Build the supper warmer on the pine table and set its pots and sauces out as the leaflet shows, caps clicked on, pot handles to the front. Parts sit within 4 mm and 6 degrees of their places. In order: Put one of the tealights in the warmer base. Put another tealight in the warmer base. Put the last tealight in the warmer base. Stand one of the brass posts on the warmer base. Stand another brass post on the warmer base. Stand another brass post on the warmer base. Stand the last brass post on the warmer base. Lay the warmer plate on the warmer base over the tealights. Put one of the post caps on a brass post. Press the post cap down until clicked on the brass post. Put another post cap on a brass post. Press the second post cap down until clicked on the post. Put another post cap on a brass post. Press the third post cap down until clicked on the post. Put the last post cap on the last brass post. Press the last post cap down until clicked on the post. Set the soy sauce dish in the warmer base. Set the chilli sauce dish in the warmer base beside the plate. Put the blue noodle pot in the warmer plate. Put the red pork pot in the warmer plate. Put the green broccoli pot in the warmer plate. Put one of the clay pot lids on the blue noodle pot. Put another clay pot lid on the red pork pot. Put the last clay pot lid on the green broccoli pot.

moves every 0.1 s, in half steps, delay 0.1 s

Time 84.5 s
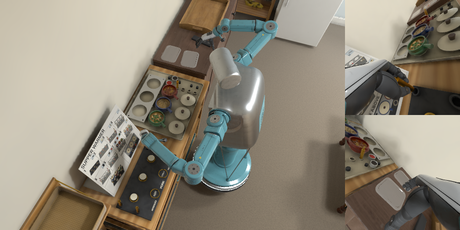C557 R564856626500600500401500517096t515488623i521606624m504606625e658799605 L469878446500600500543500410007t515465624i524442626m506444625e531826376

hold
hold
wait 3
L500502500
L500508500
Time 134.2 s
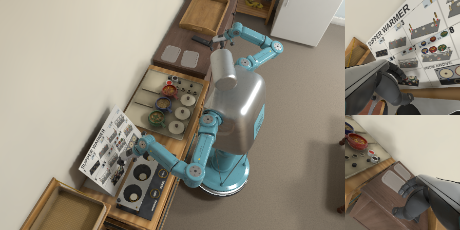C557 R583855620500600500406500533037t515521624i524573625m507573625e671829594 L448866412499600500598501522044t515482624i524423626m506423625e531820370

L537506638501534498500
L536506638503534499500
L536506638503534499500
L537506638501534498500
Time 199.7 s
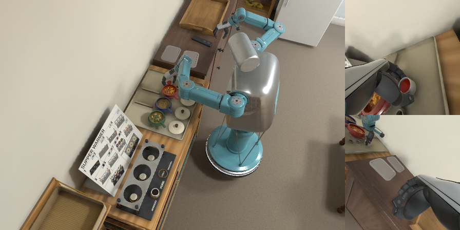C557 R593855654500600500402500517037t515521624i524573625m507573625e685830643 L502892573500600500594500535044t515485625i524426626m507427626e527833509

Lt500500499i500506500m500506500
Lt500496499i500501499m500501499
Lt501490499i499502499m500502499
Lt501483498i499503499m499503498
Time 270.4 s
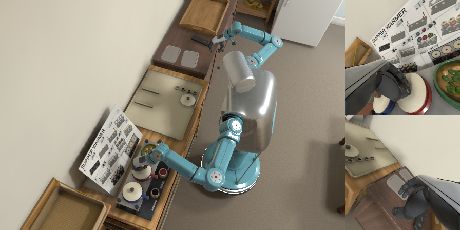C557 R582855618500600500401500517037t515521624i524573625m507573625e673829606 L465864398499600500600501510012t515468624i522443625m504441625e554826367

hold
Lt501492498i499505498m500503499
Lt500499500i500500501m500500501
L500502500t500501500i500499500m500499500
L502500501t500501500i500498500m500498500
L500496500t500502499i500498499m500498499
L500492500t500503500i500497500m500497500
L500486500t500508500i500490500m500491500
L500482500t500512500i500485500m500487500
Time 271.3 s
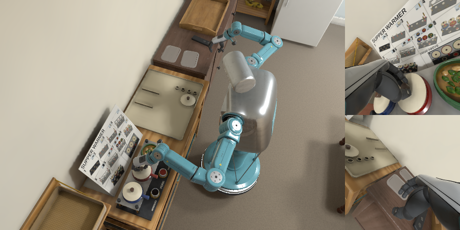C557 R582855618500600500401500517037t515521624i524573625m507573625e673829606 L465863399500600500600500510018t515471624i522440625m504438625e554825367

L500474500t500516500i499482500m500484500
L501470503t500516500i499483500m500484500
L509474519500502500500t500510500
L517482543500506500500i500494500
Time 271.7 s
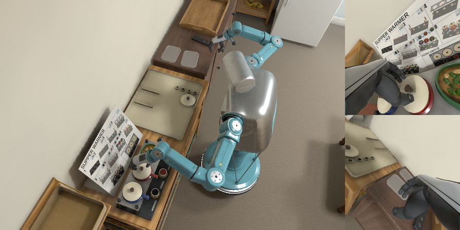C557 R582855618500600500401500517037t515521624i524573625m507573625e673829606 L466858399500600500600500510051t515487625i521421626m504421626e553825368

L531498576500510500500
L540512600500512500500i500499500
L546518616500514500500
L549520622501514498500
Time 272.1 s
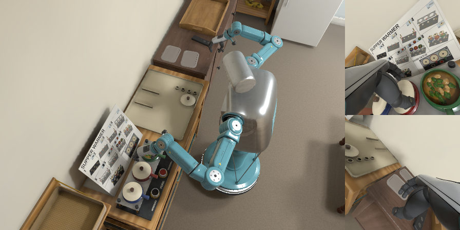C557 R582855618500600500401500517037t515521624i524573625m507573625e673829606 L471857413499600500600501504062t515492624i521415626m504415626e552824368

Re501500498 L551522623501514498500e456472524
L551522623501516498500e445466532
L550520625500516500500e438460544
L550524625501516498500e427460557
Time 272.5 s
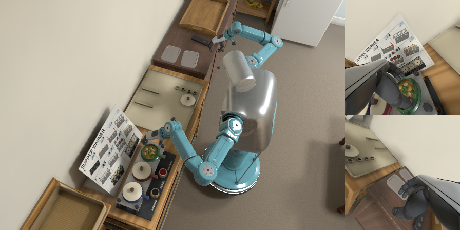C557 R582855618500600500401500517037t515521624i524573625m507573625e673829607 L481861438499600500600501493062t515492624i521415626m504415626e543818373

L550522625501516498500e427458572
L551522623502514501500e424458584
L551520623502514501500e424462597
L556520623501516498500e431468611
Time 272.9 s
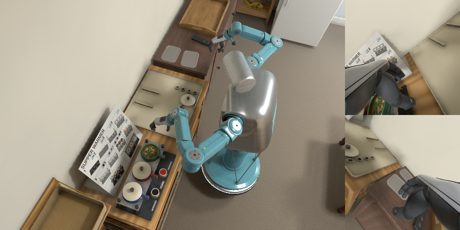C557 R582855618500600500401500517037t515521624i524573625m507573625e673830607 L491866465499600499598500482062t515492624i521415626m504415626e527810388

L562522619501516498500
L565522616502516501500
L569522613502516501500e459490631
L571520612501514498500
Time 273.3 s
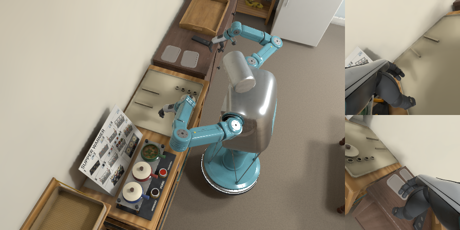C557 R582855618500600500401500517037t515521624i524573625m507573625e673830607 L504871490499600499596500472062t515492624i521415626m504415626e513805412

L574520611501514498500
L573522613500516500500e493512638
L571522612502516501500e508512636
L570520610502516501500e520514628
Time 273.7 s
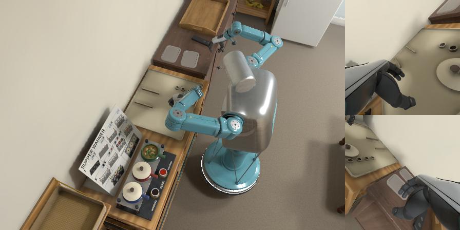C557 R582855618500600500401500517037t515521624i524573625m507573625e673830607 L519875513500600499592500462062t515492624i521415626m504415626e509805442

L563518597502514501500e524514606
L553516582501512498500
L539512560501508498500
L526508539
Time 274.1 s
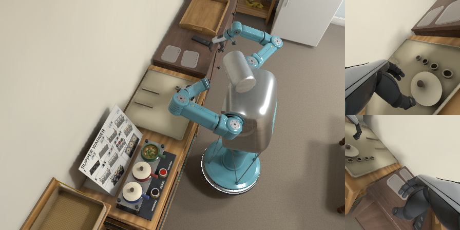C557 R582855618500600500401500517037t515521624i524573625m507573625e673830607 L532879534500600499588500453062t515492624i521415626m504415626e513808465

L511502518502502501500
L504500506
L500500500
hold
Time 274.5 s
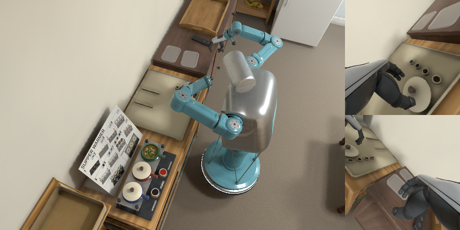C557 R582855618500600500401500517037t515521624i524573625m507573625e673830607 L535880539500600500587500451062t515492624i521415626m504415626e515810470

hold
L499504497t500495500i500505500m500505500
L499510497
L499522497m500505500
L500530500t500496500i500505500m500506500e495532502
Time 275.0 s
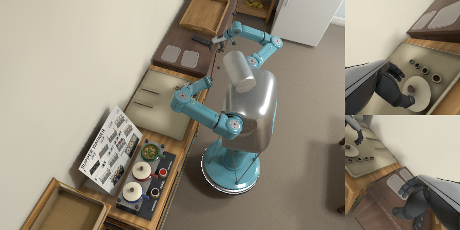C557 R582855618500600500401500517037t515521624i524573625m507573625e673830607 L535881539500600500587500451054t515488625i521419626m504419626e515810470

L500534500t500496500i500505500m500506500e493544501
L500532500t500496500i500505500m500506500e496538500
L500524500t500496500i500505500m500506500
L502514501t500496500i500506500m500506500
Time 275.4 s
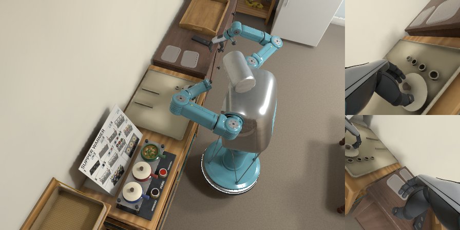C557 R582855618500600500401500517037t515521624i524573625m507573625e673830607 L535888539500600500587500451044t515484625i521424626m504426626e514818470

L500508500t500496500i500506500m500506500
Lt500496500i500506500m500506500
L500500500t500495500i500506500m500506500
Lt500495500i500506500m500506500
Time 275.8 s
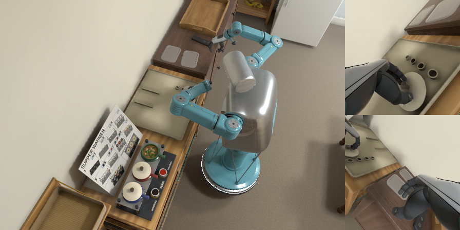C557 R582855618500600500401500517037t515521624i524573625m507573625e673830607 L535889539500600500587500451033t515480625i521431626m504433626e514819471

Lt500495500i500506500m500506500
Lt500495500i500506500m500506500
Lt500495500i500506500m500506500
Lt500494500i500506500m500506500
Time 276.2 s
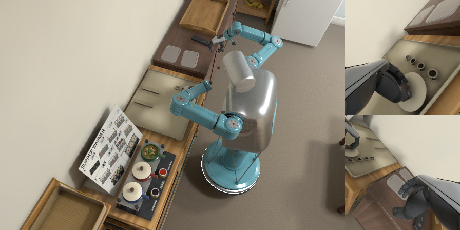C557 R582855618500600500401500517037t515521624i524573625m507573625e673830607 L535889539500600500587500451020t515474625i521438626m504440626e514819471

Lt500494500i500506500m500507500
Lt500498499i500502499m500502499
Lt500492498i500505498m501503498
Lt501486495i499508496m501504496
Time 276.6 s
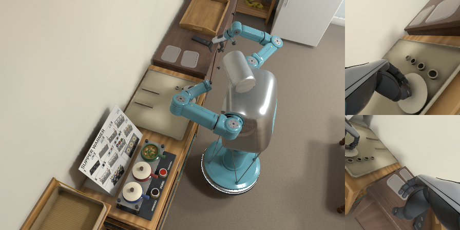C557 R582855618500600500401500517037t515521624i524573625m507573625e673830607 L535889539500600500587500451015t515472625i521442626m503444626e514819471

Lt501483495i499510496m501506497
hold
Lt501484495i499511496m500507497
L500492500
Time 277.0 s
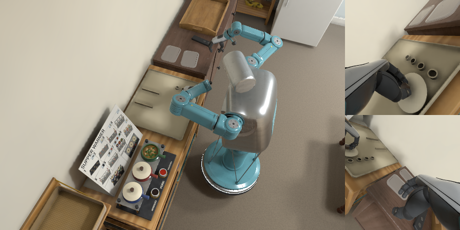C557 R582855618500600500401500517037t515521624i524573625m507573625e673830607 L535889539500600500587500451012t516470624i521443625m504444626e514819471

L498476499
L492458488
L479444468
L462442443
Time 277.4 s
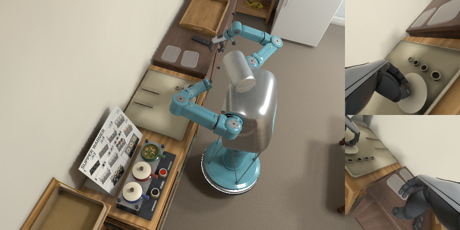C557 R582855618500600500401500517037t515521624i524573625m507573625e673830607 L534885538500600500587500451012t516470624i521442625m503444625e514817469

L446448418e472460394
L434460399e474464367
L430466390e486474355
L429470388e500484348
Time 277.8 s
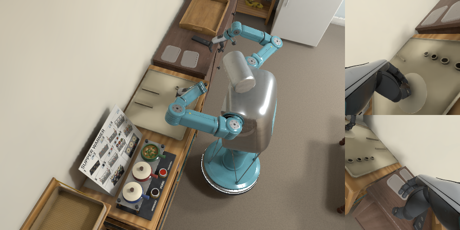C557 R582855618500600500401500517037t515521624i524573625m507573625e673830607 L522874519500600500587500451012t516470624i521442625m503444625e509809449

L430472388e514490346
L430472390e528500348
L428470389e544508353
L432470385e558512360
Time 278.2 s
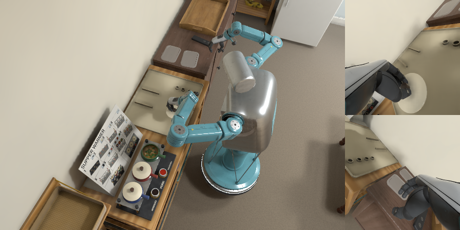C557 R582855618500600500401500517037t515521624i524573625m507573625e673830607 L508868496500600500587500451012t516470624i521442625m503444625e511807417

L437470383e570516367
L443472381e578522384
L445470382
L445472380
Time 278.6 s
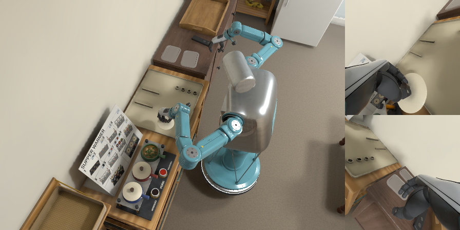C557 R582855618500600500401500517037t515521624i524573625m507573625e673830606 L495861471500600500587500451012t516470624i521442625m503444625e526811389

L445472380
L445472380
L445472382t500484495
L449482391
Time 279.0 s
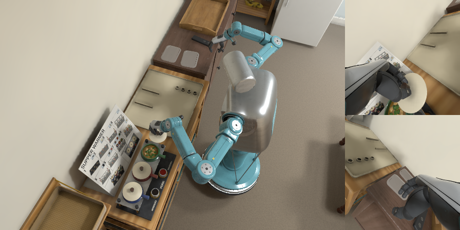C557 R582855618500600500401500517037t515521624i524573625m507573625e673830607 L484856446500600501587500451012t516470624i521442625m503444625e542818374

L458498406
L470514431
L483524461
L491524485
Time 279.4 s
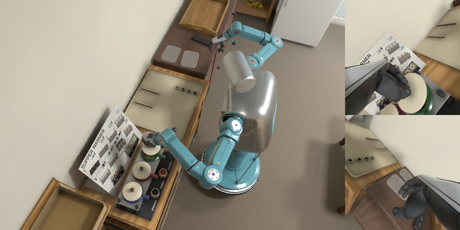C557 R582855618500600500401500517037t515521624i524573625m507573625e673830607 L477856429500600500587500451012t515470624i521442625m503444625e550822369

L497514497
hold
hold
hold
L500504500
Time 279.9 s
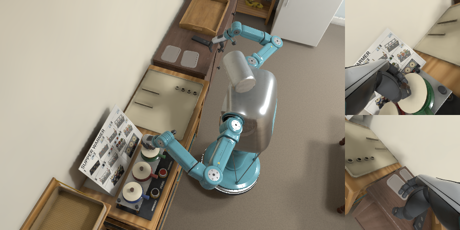C557 R582855618500600500401500517037t515521624i524573625m507573625e673830607 L476859428500600500587500451012t515470624i521442625m503444625e551823369

L500508500
L500512500
L500512500
L500510500
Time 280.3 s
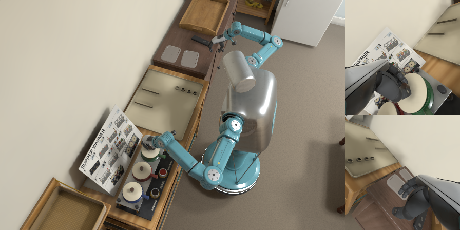C557 R582855618500600500401500517037t515521624i524573625m507573625e673830607 L476861428500600500587500451012t515470624i521442625m503444626e551823369

L500510500
L502510501
L502510501
L500510500t499485495
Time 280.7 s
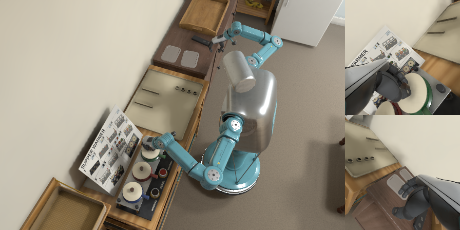C557 R582855618500600500401500517037t515521624i524573625m507573625e673830607 L476863428500600500587500451012t515470624i521442625m503444625e551823369

L500510500
L500508500
hold
L500500500
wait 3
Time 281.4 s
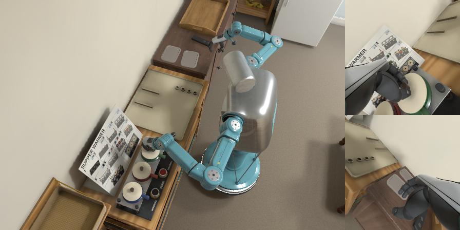C557 R582855618500600500401500517037t515521624i524573625m507573625e673830607 L476864428500600500587500451012t515470624i521443625m503444625e551824368

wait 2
L500498500t500491498i500505498m501503499
Lt500499500i500501500m500501500
L500496500t500501500i500499500m500499500
L500496500t500501500i500498500m500498500
L500494500t500502500i500498500
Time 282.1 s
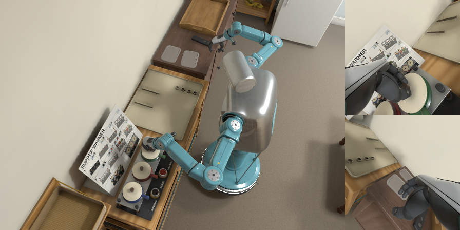C557 R582855618500600500401500517037t515521624i524573625m507573625e673830607 L476864428500600500587500451014t515472624i521442625m504443626e551824368

L500492500t500502500i500497500m500497500
L500486500t500508500i500490500m500488499
L500482500t500512500i500485500m500485499
L500476500t500516500i500481500m500485500
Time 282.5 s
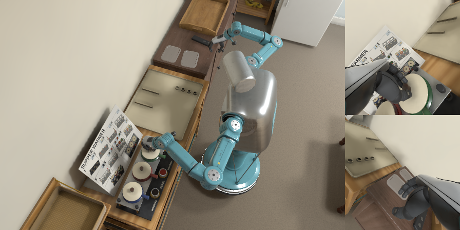C557 R582855618500600500401500517037t515521624i524573625m507573625e673830607 L476862428499600500587500451022t515475624i521438625m504439626e551823369

L501470498t500517500i500481500m500482500
L504462486t501515500i500484500m500483500
L507458470t501508500
L510454445t500502500
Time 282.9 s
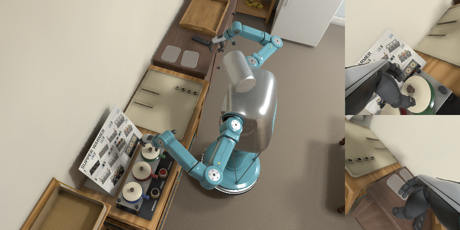C557 R582855618500600500401500517037t515521624i524573625m507573625e673830607 L476856427500600500587500451063t515494625i521415626m504417625e551823369

L516452423t500499500
L521450406
L523446398
L522446400
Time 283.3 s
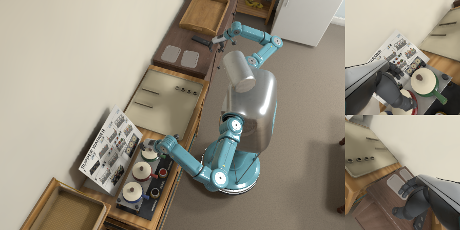C557 R582855618500600500401500517037t515521624i524573625m507573625e673830607 L480846412499600500587501451071t515496625i521411626m504411625e558825366

L520448404
L516456417
L513464433
L510474454
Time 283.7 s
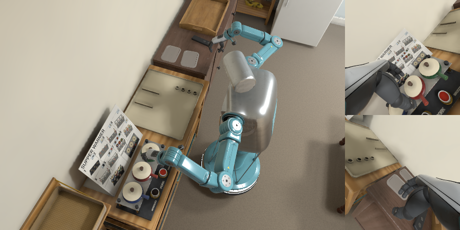C557 R582855618500600500401500517037t515521624i524573625m507573625e673830607 L484835392499600500587501451070t515496625i521410626m504411625e562826365

L507484470
L502492486
hold
hold
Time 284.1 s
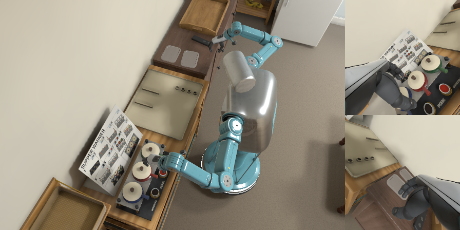C557 R582855618500600500401500517037t515521624i524573625m507573625e673830607 L486831385500600500587500451070t515496625i521410626m504411625e562826365

hold
hold
hold
hold
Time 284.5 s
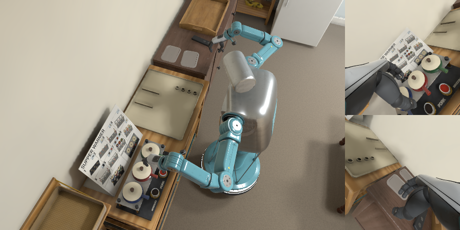C557 R582855618500600500401500517037t515521624i524573625m507573625e673830607 L486831385500600500587500451070t515496625i521410626m504411625e562825365

hold
hold
hold
hold
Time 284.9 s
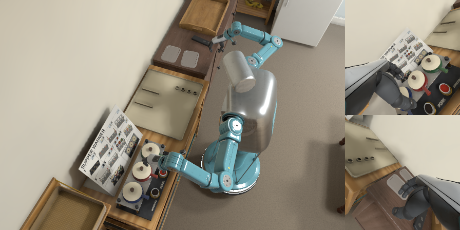C557 R582855618500600500401500517037t515521624i524573625m507573625e673830607 L486831385500600500587500451070t515496625i521410626m504411625e562825365

done
